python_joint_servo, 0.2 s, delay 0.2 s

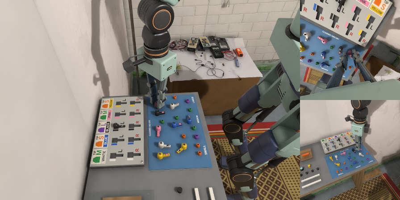R joints -9 41 11 110 -15 31 -20, 471 140 29, 0 -1 -100, 78 -63 1, 18. Torso joints 408. Base. Camera 416 611 514, 11 -69 -72, -99 -13 -4
arm.servo_j([-0.152, 0.709, 0.200, 1.916, -0.269, 0.545, -0.351])
arm.gripper.move(0.018)
torso.move(0.408)
base.move(0.000, 0.000, 0.000)

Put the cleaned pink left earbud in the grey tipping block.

arm.servo_j([-0.152, 0.694, 0.203, 1.910, -0.260, 0.566, -0.345])
arm.gripper.move(0.009)
